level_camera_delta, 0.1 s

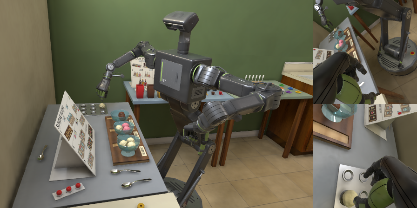R -327 625 1573, -13 98 11, -20 9 -98, 29, tips 15 16 124, 15 78 126, 7 44 74, -10 40 66, -22 39 60. L 194 489 787, 0 100 0, 28 0 -96, 28, tips 15 -17 124, 16 -77 125, 6 -44 74, -10 -40 66, -21 -39 59. Base. Camera 722, 3 38 93, 100 -8 0

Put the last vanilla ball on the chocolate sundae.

R488510516500523500501t500500500i500501500m500500500r500500499l500500500 L500500500500500500499t500500500i500500500m500500500r500500500l500500500 B500500500
